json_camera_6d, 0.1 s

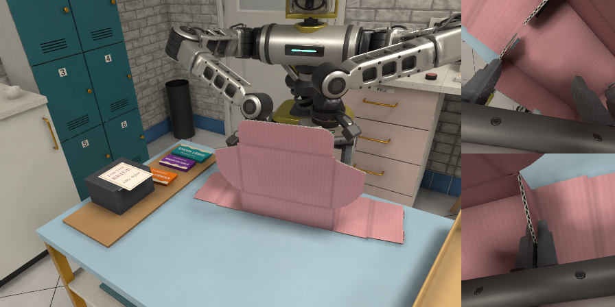R 48 91 845, -6 97 24, -91 -15 38, 2. L 210 36 778, 6 86 50, -99 10 -5, 87. Base. Camera 534, -6 -86 -50
{"right": {"position": [0.048, 0.091, 0.845], "rotation": [-0.407, 0.192, -0.893, -0.911, -0.152, 0.382], "gripper": 0.002}, "left": {"position": [0.210, 0.036, 0.778], "rotation": [0.093, 0.494, -0.865, -0.994, 0.099, -0.050], "gripper": 0.087}, "base": [0.000, 0.000, 0.000]}

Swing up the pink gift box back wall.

{"right": {"position": [0.048, 0.103, 0.852], "rotation": [-0.408, 0.228, -0.884, -0.912, -0.153, 0.381], "gripper": 0.000}, "left": {"position": [0.225, 0.035, 0.771], "rotation": [0.451, 0.430, -0.782, -0.890, 0.276, -0.362], "gripper": 0.091}, "base": [0.000, 0.000, 0.000]}
